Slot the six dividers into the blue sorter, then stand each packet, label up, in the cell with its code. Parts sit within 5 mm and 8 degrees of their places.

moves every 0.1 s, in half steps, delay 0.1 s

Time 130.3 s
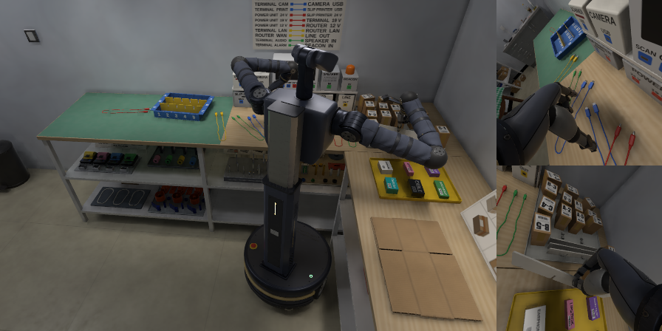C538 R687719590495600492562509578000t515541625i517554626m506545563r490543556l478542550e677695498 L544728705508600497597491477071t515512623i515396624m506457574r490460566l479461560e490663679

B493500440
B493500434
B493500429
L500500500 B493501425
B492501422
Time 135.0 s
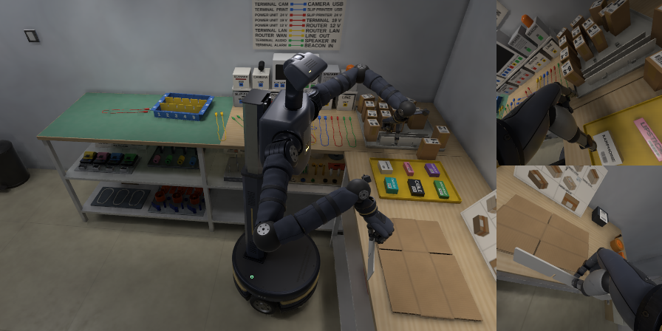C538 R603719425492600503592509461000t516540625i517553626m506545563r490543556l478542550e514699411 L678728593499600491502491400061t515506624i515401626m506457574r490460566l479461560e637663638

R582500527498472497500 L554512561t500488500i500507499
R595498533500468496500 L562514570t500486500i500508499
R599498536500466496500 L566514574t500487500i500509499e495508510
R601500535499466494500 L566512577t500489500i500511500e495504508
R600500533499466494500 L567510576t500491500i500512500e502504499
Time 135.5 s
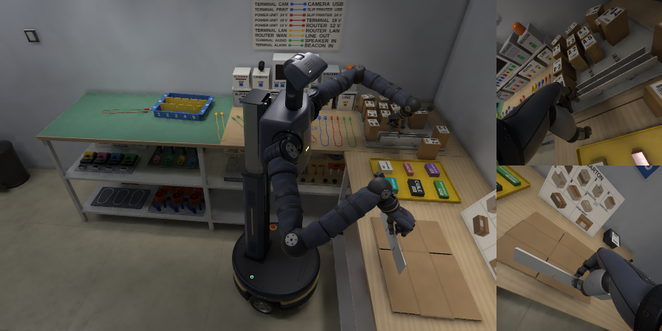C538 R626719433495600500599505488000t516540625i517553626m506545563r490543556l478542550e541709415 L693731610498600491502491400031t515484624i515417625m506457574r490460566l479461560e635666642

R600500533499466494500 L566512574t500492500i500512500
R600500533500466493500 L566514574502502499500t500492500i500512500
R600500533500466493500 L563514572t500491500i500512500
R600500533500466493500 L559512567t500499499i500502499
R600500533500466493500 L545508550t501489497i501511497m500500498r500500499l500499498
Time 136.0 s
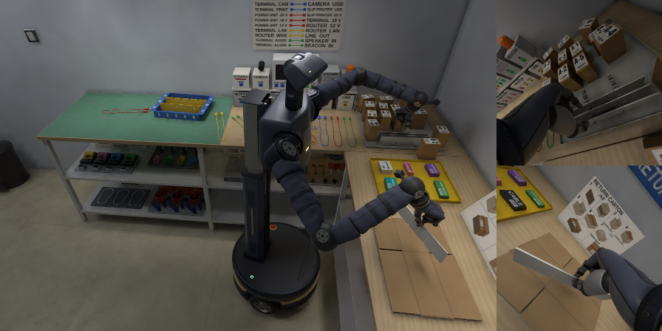C538 R653719442499600498598501519000t516540625i517553626m506545563r490543556l478542550e565709424 L710735630498600491501491400010t515471625i516436626m506457574r490460566l479461560e638669639

R599500531501466495500 L529504532t500497500i500504500m500499500r500500501l500499500
R595498529501468495500 L516500514t500499501i500501501m500500501
R587500527503470493500 Lt499501501i499499501m500500501r500500501l500500501
R566500520501478495500 L500500500t500493498i501507498m500500499r500500499l500500499
R543500513501486495500 Lt500499500i500501500m500500499r500500499l500501500
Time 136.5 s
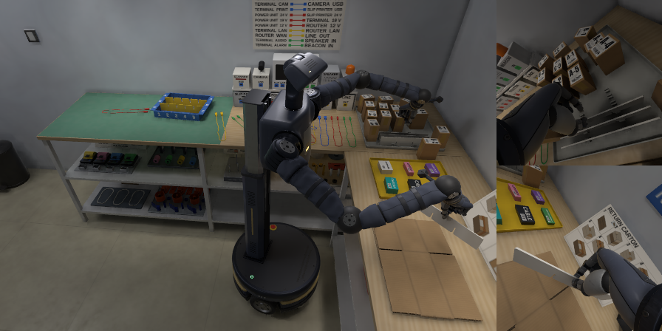C538 R678719450503600500588497547000t516540625i517553626m506545563r490543556l478542550e585702437 L715736636499600491501491400005t515468624i516440625m506456574r490460566l479460560e639670636

R521500504501492497500 Lt501493498i501506498m500500499r500500499l500500499
Lt500504501i499496501m500500501r500500501l500500501
Lt499502501
hold
R500500500 Lt500501501
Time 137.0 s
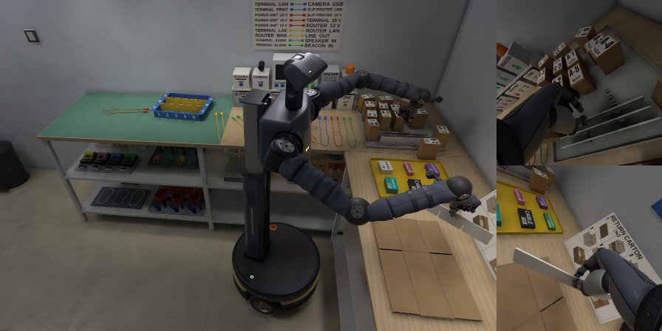C538 R682719451505600501585496552000t516540625i517553626m506545563r490543556l478542550e588700439 L715736636499600492501492400003t515466624i516440625m506456575r490460567l478461560e639670637

hold
L500508500
L500520500e502504496
L499538503e504510495
L500556504e505518492
L499562503
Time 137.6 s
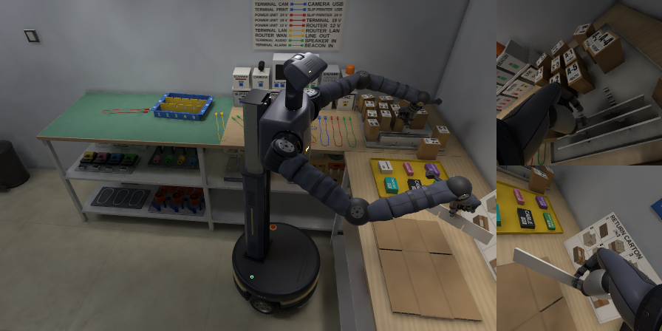C538 R682719451505600501585496552000t516540625i517553626m506545563r490543556l478542550e588700439 L715741637499600492501492400003t515467625i516440625m506456575r490460567l478461560e640673635

L500554500
L500538500
L500522500
L500510500
hold
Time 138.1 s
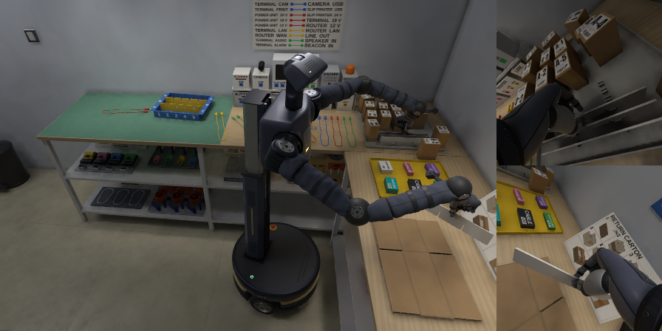C538 R682719451505600501586496552000t516540625i517553626m506545563r490543556l478542550e588700439 L716752637499600492501492400003t515467625i516440625m506456575r490460567l478461560e641677634

hold
hold
L499498498t500494500i500503501
L500500496
L500500496t500494500i501505500
Lt500494499i501507499
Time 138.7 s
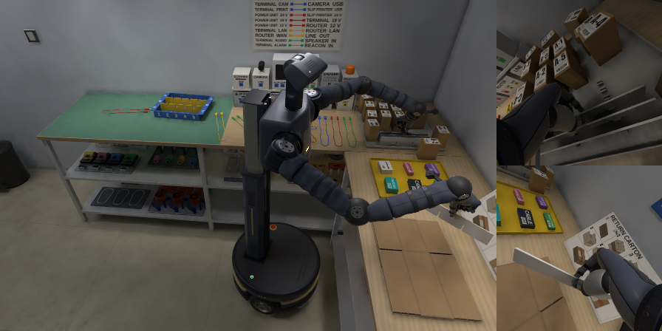C538 R682719451505600501586496552000t516540625i517553626m506545563r490543556l478542550e588700439 L716753636499600492501492400000t515461625i516443626m506456575r490460567l478461560e642677633

Lt500497499i501504499r500500499l500500499
Lt500493497i501507497m500500498r500500498l501500498
Lt501491497i502509497m500500497r500500497l501500497
R497500502 Lm500500497r500500497
R484500505 L500498500m500500497r500500497l501500497
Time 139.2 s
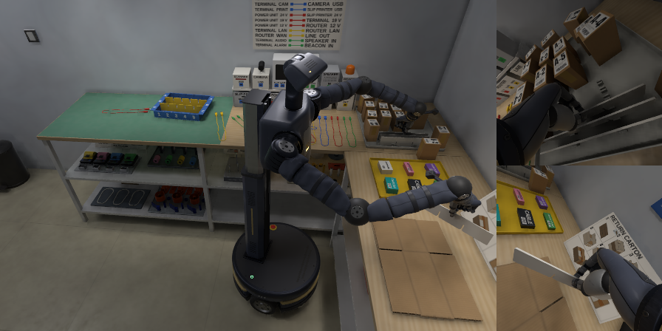C538 R682719452505600501585496552000t516540625i517553626m506545563r490543556l478542550e587701439 L716753636499600492501492400000t515459624i517445626m506456572r490460564l479461557e642677633

R469500510 L500496500m500500497r500500497
R445500517 L499488498m500500497r500500497l500500498
R422498526 L497476499m500500497r500500497l500500498
R409498532 L498454501
R406498534 L500434500m500500497r500499497l500499498
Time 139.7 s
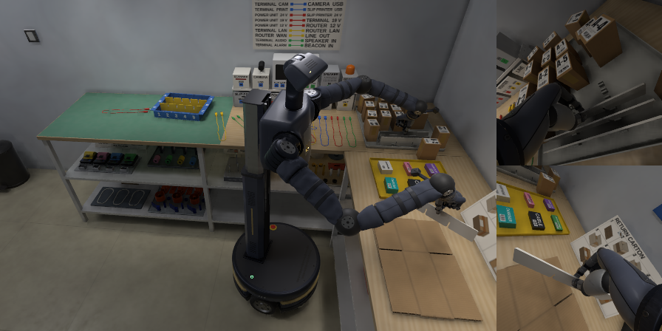C538 R666719457505600500586495552000t516540625i517553626m506545563r490543556l478542550e576709432 L716748636499600492501492400000t515459624i517446626m506456567r491460559l479461554e641675635

R408500533 L499418498
R413500530 L499410498m500500497l500499498e489458509
R435500523 L496410498500504500500t501492497m500500497r499499498e490458511
R456500515 L493420492500508500500e487464513
R479500508 L486444485500516500500
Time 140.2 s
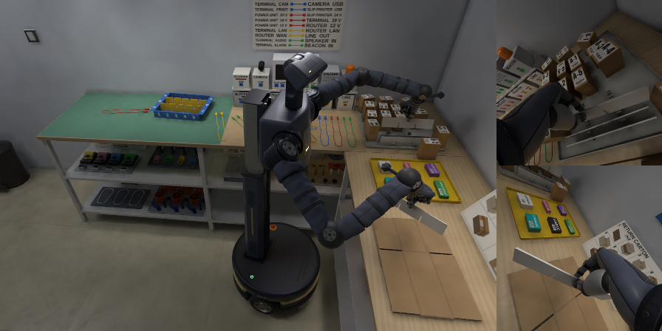C538 R647719464505600500586495552000t516540625i517553626m506545563r490543556l478542550e563715426 L715725635499600491498491400000t515459624i517445626m506456563r490459556l479459552e638665638

L481468476500526500500m500499500r500498499l500499499
L474484469500532500500
L472492466500536500500
L469496465500536500500
L469496465499536503500
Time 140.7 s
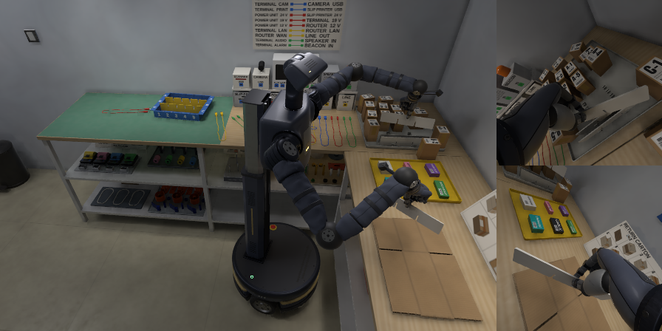C538 R646719464505600501586496552000t516540625i517553626m506545563r490543556l478542550e563715426 L708721627497600492470492405000t515459624i517445626m506455563r490457555l478458551e631664647

L469496465499538503500
L469496465500538500500
L469496465499536498500
L469496465498536501500e479502522
L469498465498538501500e481500519
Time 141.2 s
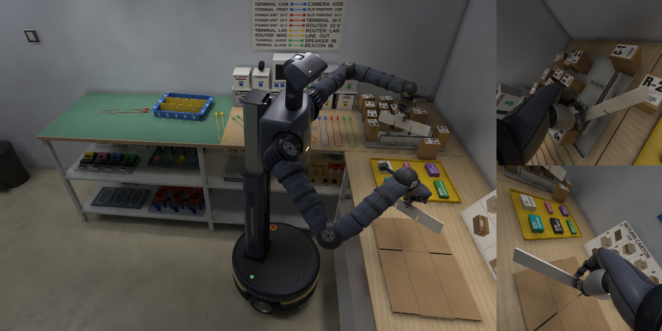C538 R646719464505600501585496552000t516540625i517553626m506545563r490543556l478542550e563715426 L700720618494600494440492421000t515459624i517445626m506455563r490457555l478458551e625665653

L470498462500538500500t502492498
L469498465500536500500
L469496465500536500500
L469498465500536500500
L469498465498538501500
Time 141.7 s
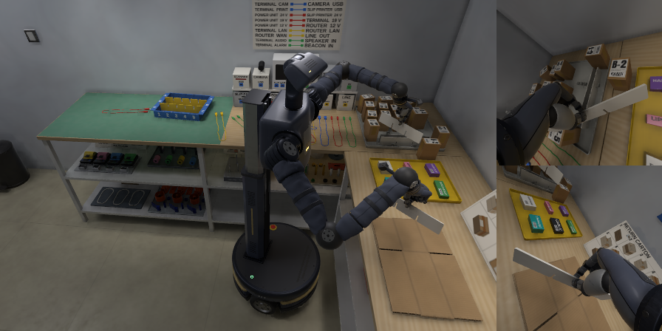C538 R646719464505600501585496552000t516540625i517553626m506545563r490543556l478542550e563715426 L692719609493600497417492446000t516459624i517445626m506455563r490457555l478458551e621666658

L469498465498538501500
L469498465500536500500
L468500463500536500500
L468498463498538501500
L469498465498538501500
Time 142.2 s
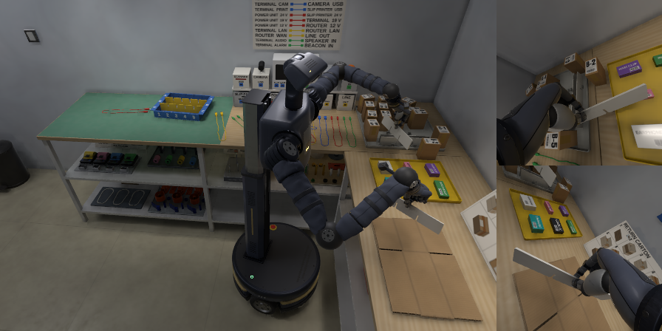C538 R646719464505600501585496552000t516540625i517553626m506545563r490543556l478542550e563715426 L684719599492600499403492477000t516459624i517445626m506455563r490457555l478458551e617669661

L469498465500536500500
L469500465500536500500
L469498465500536500500
L469498465500538500500
L469498465498538501500e493496504
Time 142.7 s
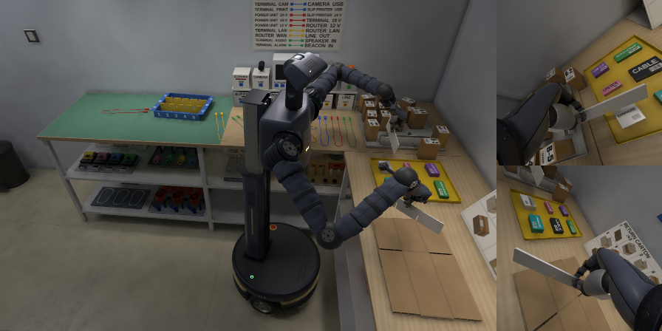C538 R646719464505600501585496552000t516540625i517553626m506545563r490543556l478542550e563715426 L675718590492600503401492511000t516459624i517445626m506455563r490457555l478458551e615670662

L470498467498536501500
L473498467500532500500
L478500476500524500500
L486498485500516500500
L493498492498508501500
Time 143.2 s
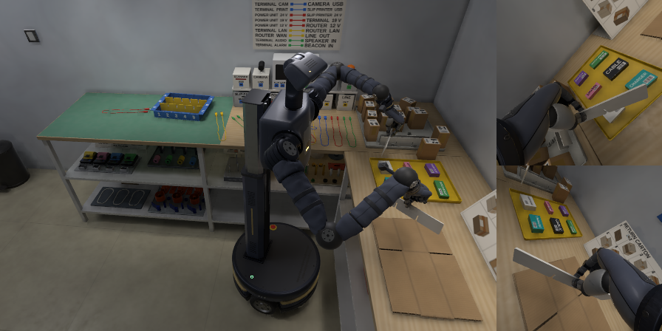C538 R646719464505600501585496552000t516540625i517553626m506545563r490543556l478542550e563715426 L669718583493600505407492536000t516459624i517445626m506455563r490457555l478458551e615669663

hold
hold
hold
Lt503492497 B500500505
B500500519
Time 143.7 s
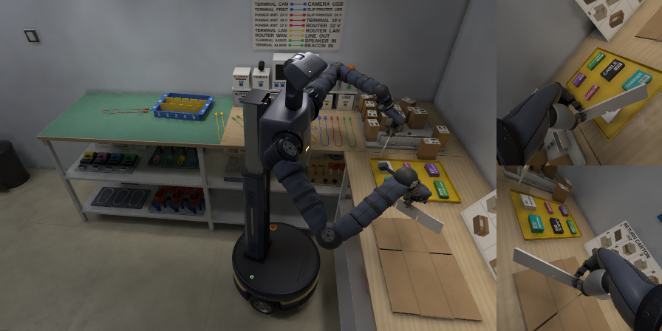C538 R647719464505600501585496552000t516540625i517553626m506545563r490543556l478542550e563715426 L669718583493600504407492537000t516459624i517445626m506455563r490457555l478458551e614669663

L499500503 B500500538
R500498504 B500500551
R501498506 B500500554
L499500503 B500500546
B500500530
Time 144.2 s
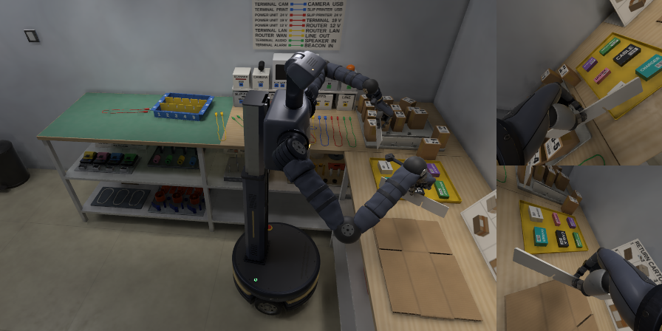C538 R659718485505600501576496565000t516540625i517553626m506545563r490543556l478542550e583715433 L662718605492600502403492521000t517459624i517445626m506455563r490457555l478458551e594670675

B499500511
R499500494 L500498493t501493497i500509496 B494500501
R497500495 B487500498
B480500499
B472500500
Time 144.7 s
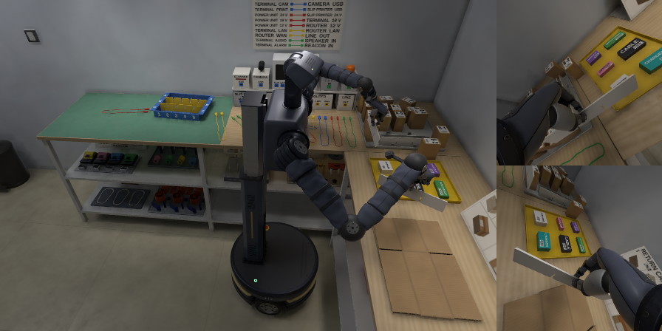C538 R656719488504600502574496567000t516540624i517553626m506545563r490543556l478542550e581715435 L656718608492600503402491519000t517459624i516446625m506455563r490457555l478458551e587669677

B465500501
B458500501
B452500501
B446500501
B441500501
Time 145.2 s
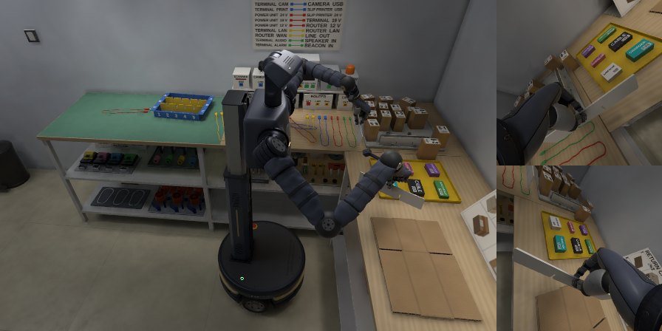C538 R633719493504600502574496567000t516540624i517553626m506545563r490543556l478542550e558715439 L633718613492600502402491519000t517459624i516446625m506455563r490457555l478458551e564669682

B437500501
B434500501
B431500501
B428500501
B426500501
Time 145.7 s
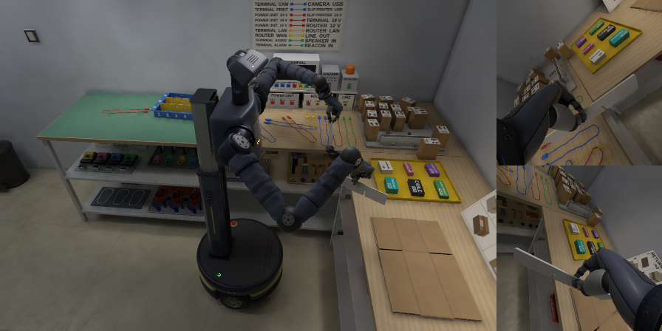C538 R598719500504600502574496567000t516540624i517553626m506545563r490543556l478542550e524715446 L598718620492600502402492518000t517459624i516446625m506455563r490457555l478458551e529669689

B426500501
Lt500492498 B427500501
B428500501
B429500501
B432500501
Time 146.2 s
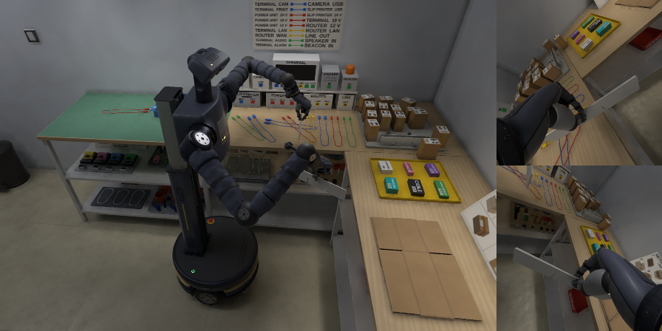C538 R560719507505600502574496567000t516540625i517553626m506545563r490543556l478542550e486715454 L559718628492600502402492518000t516459624i516446625m506455563r490457555l478458551e490669696

B436500501
B440500501
Rt502509497 B445500501
B451500501
B457500501
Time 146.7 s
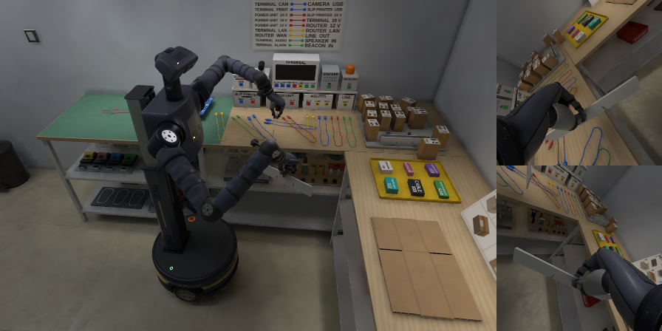C538 R530718514505600502574495568000t516540624i517554626m506545563r490543556l478542550e456715459 L528718634492600502402492518000t516459624i516446625m506455563r490457555l478458551e460669702

B463500501
B470500500
B477500500
B485500500
B493500500
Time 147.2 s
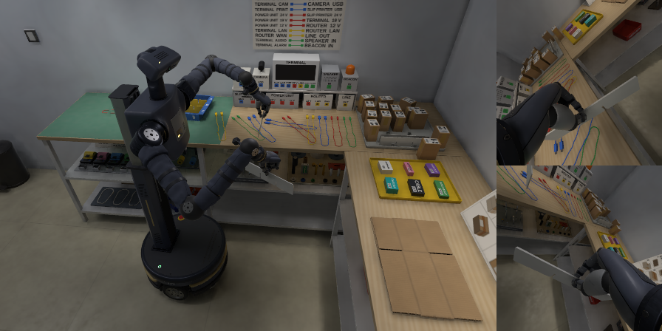C538 R515718516505600502573495568000t516540624i517554626m506545563r490543556l478542550e441715462 L514718637492600502402492518000t516459624i516446625m506455563r490457555l478458551e445669705

B498500502
B500500506
B500500511
B500500517
B500500523
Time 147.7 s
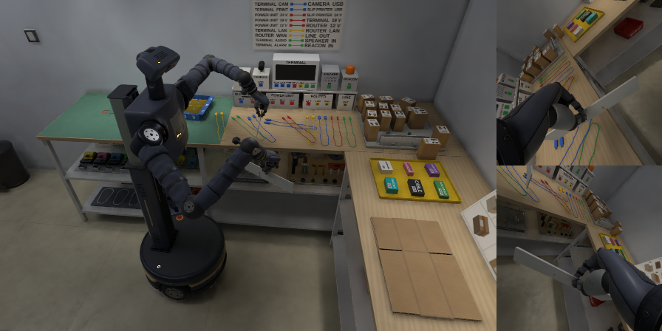C538 R517719520504600502571496570000t516540624i517554626m506545563r490543556l478542550e444715464 L512718640492600502401492515000t516459624i516446625m506455563r490457555l478458551e440669706

R499500503 L499500503 B501500528
B500500533
R501500502 B500500538
B500500543
L497498502 B500500548
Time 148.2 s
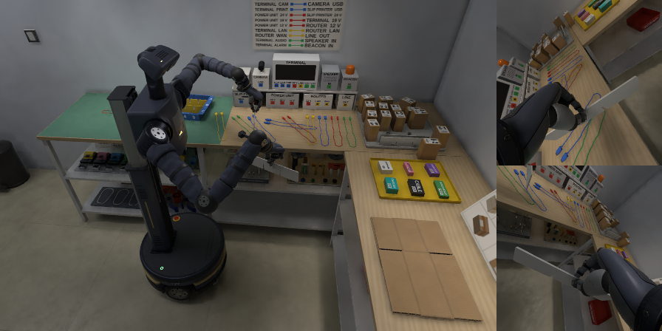C538 R523719538504600502562496578000t516540624i517554626m506545563r490543556l478542550e458715472 L503718656492600501400492502000t516459624i516446625m506455563r490457555l478458551e423670712

R501500502 B500500553
B500500557
B500500561
B500500564
B500500568
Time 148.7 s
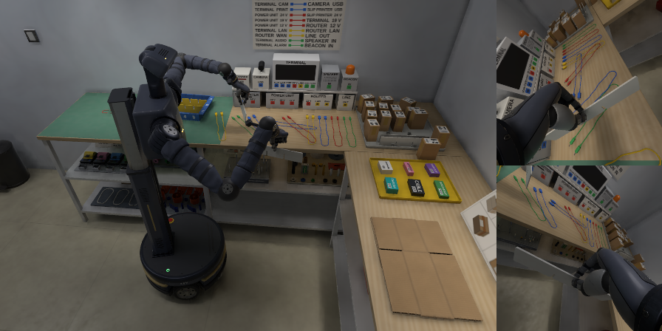C538 R528719568504600503544496590000t516540624i517554626m506545563r490543556l478542550e479715491 L483718680492600499402492481000t516459624i516446625m506455563r490457555l478458551e393670717

L498500501 B500500572
B500500575
Lt499492497 B500500578
R498498501 B500500580
B500500583
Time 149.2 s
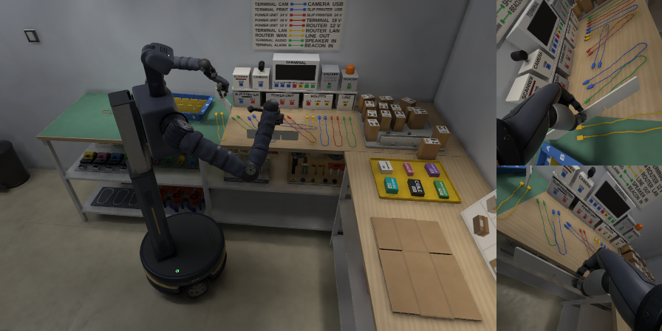C538 R525719608502600504517496598000t516540624i517554626m506545563r490543556l478542550e499715520 L450718703492600497411492454000t515459624i516446625m506455563r490457556l478458551e354670714

B500500584
B500500586
R500500500 B500500587
B500500588
B500500589
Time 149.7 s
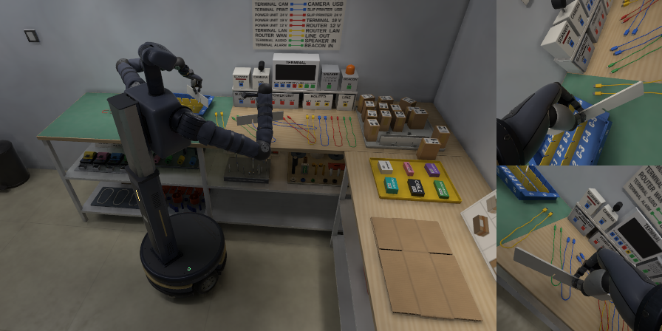C538 R508719650501600505485496599000t516540624i517554626m506545563r490543556l478542550e511715559 L407718717494600495430492429000t515459624i516446625m506455563r490457555l478458551e312670697

B500500589
B500500589
B500500588
B500500587
B500500585
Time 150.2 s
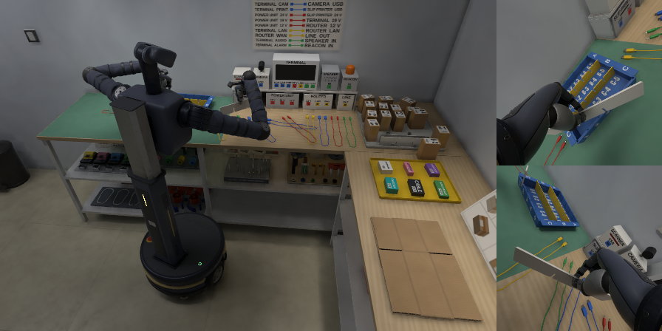C538 R478719686500600505454496589000t516540624i517554626m506545563r490543556l478542550e510715600 L361718716496600493457492410000t515459624i516446625m506455563r490457555l478458551e277670667

B500500584
B500500582
B500500580
B500500577
Lt501492497 B500500575
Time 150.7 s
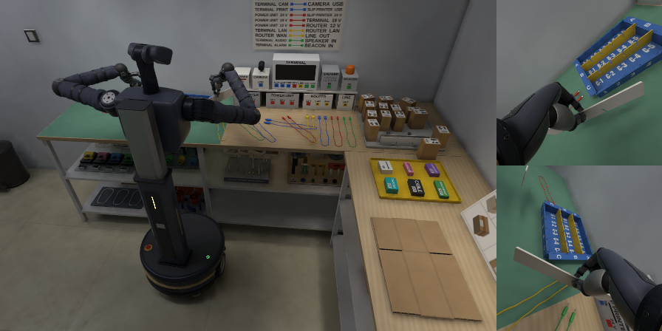C538 R441719708498600504430496571000t516540624i517554626m506545563r490543556l478542550e498715636 L321718703498600492485492401000t515459624i516446625m506455563r490457556l478458551e255670631

B500500571
B500500568
B500500564
R502500499 B500500560
B500500555
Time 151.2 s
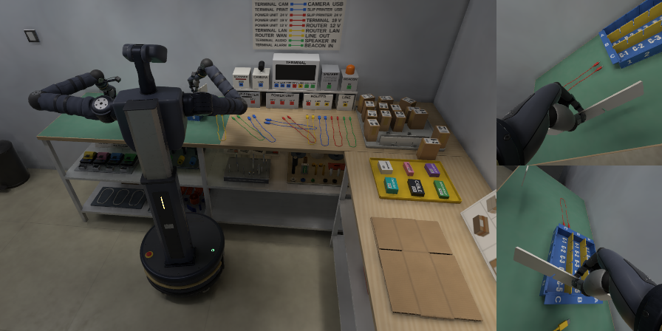C538 R407719718497600504415496552000t516540624i517554626m506545563r490543556l478542550e480715662 L292718683500600492510492401000t515459624i516446625m506455563r490457555l478458551e246670597

B500500551
B500500547
R502500499 L503500501 B500500542
B500500537
B500500531
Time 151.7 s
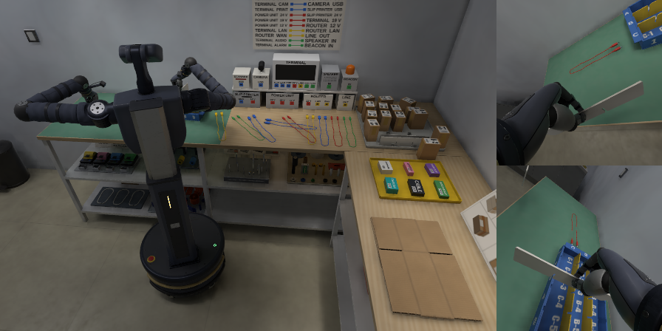C538 R383719719497600503407496537000t516540624i517554626m506545563r490543556l478542550e464715676 L276718666502600492526492404000t515459624i516446625m506455563r490457556l478458551e245670574

R503498501 B500500526
B500500521
B500500516
R502500499 L501498502 B500500510
B500500505
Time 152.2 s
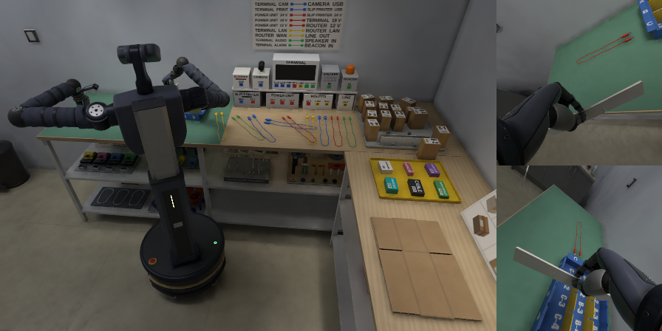C538 R373719719496600503405496530000t516540624i517554626m506545563r490543556l478542550e457715681 L270718658502600492533492406000t515459624i516446625m506455563r490457556l478458551e245670564

hold
hold
hold
R495506515 L495500503500506500500
R489514532 L491500508503512501500
R483524557 L485500514503520501500
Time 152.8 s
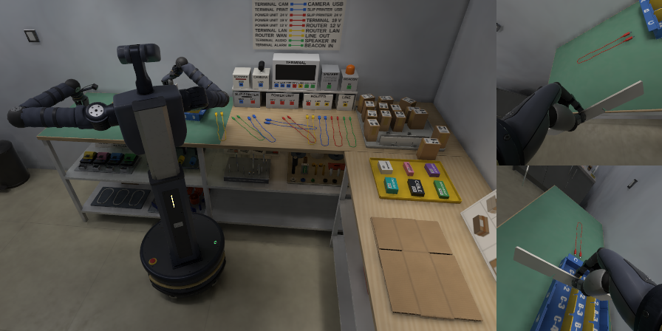C538 R372719721496600503405496530000t516540624i517554626m506545563r490543556l478542550e455715682 L269718658502600492531492405000t515459624i516446625m506455563r490457556l478458551e245670563

R478532579500502500500 L479502520503528501500
R473538594501502502500 L474502523503534501500
R471538599 L474500523504536500500
R472538597503502501500 L474500523504536500500
R476536587 L472500524504536500500
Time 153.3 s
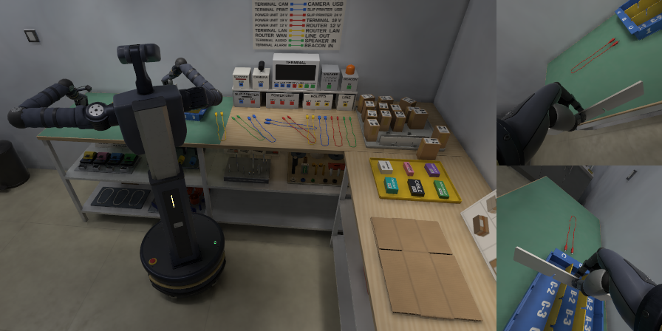C538 R366728743496600502405495531000t516540624i517554626m506545563r490543556l478542550e442712687 L263718664500600495503495400000t515459624i516446625m506455563r490457555l478458551e245670564

R482528567503502501500 L472500524504536500500
R488516545 L474500523504536500500
R493506523 L474500523504536500500
L474500523504536500500t502492498
L472500524504536500500
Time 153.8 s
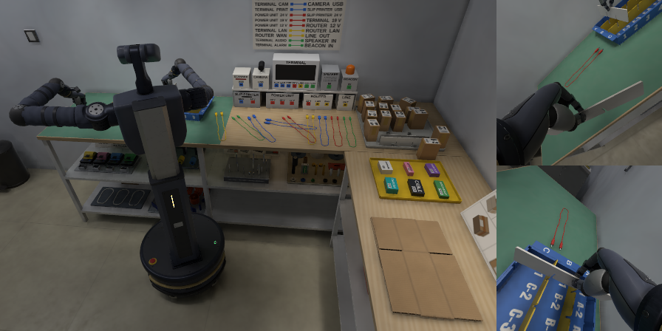C538 R362734756496600503405495532000t516540624i517554626m506545563r490543556l478542550e433708689 L256718670499600499471498404000t515459624i516446625m506455563r490457555l478458551e245670570

L472502524504536500500e501488539
L472502524504536500500e501492544
L472500524504536500500e502498546
L474502523503534498500e503500552
L476500522503532498500
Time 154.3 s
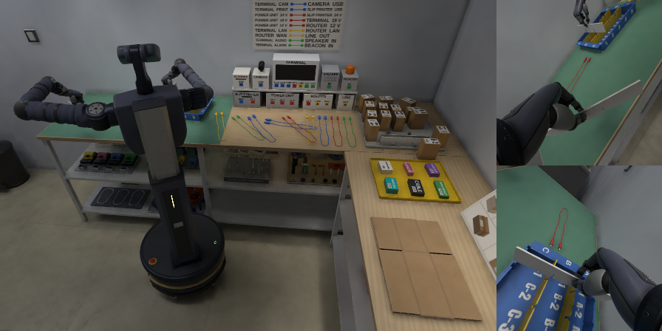C538 R362734756496600504405495532000t516540624i517554626m506545563r490543556l478542550e434708689 L248719677500600502441502419000t516459624i516446625m506455563r490457555l478458551e245668582

L482500516502524499500
L489500509502516499500
L496498505
hold
hold
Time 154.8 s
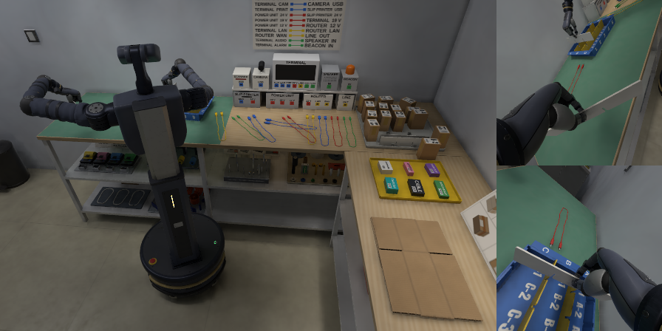C538 R362734756496600504405495532000t516540624i517554626m506545563r490543556l478542550e434708689 L245719680502600504429504429000t516459624i516446625m506455563r490457556l478458551e246669588

hold
hold
hold
L499500498
hold
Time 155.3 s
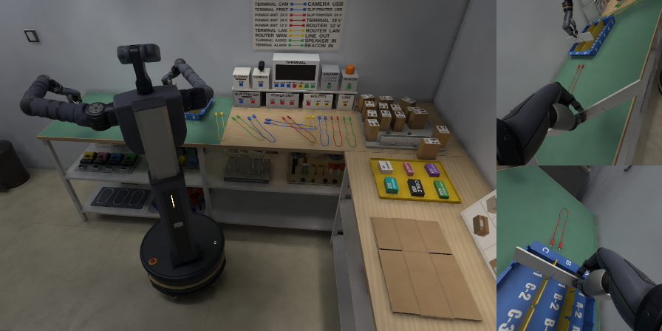C538 R362734756496600504405495532000t516540624i517554626m506545563r490543556l478542550e434708689 L245719680502600504429504429000t516459624i516446625m506455563r490457555l478458551e246669588

Rt501509497i501490496 L499500498500502500500
hold
hold
R500502500
R501504497
R501508497504500500500
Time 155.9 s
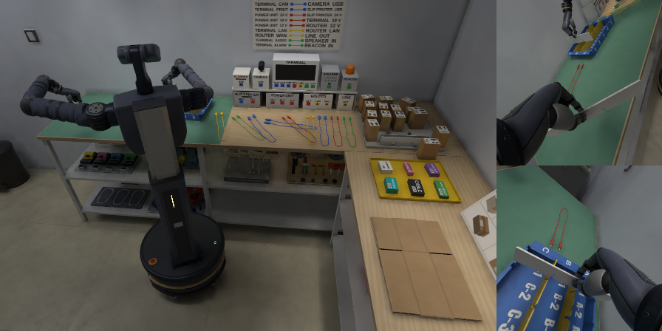C538 R362734756496600504405495532000t516540624i517553625m506545563r490543556l478542550e434708689 L245719680502600504429504430000t516459624i516446625m506455563r490457555l478458551e246669588

R501510497506500499500
R501512497506500499500
R501514497504500500500
R501516497
R501518497
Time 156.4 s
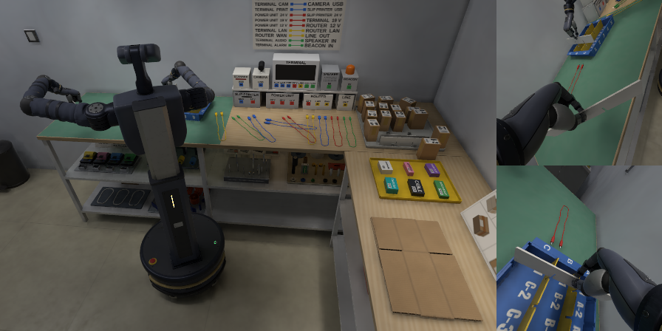C538 R362738755496600508405494532000t516540624i517553625m506545563r490543556l478542550e436711687 L245719680502600504429504430000t516459624i516446625m506455563r490457555l478458551e246669588

R501518497
R500518500
R500516500498500501500
R500514500
R500514500497500502500
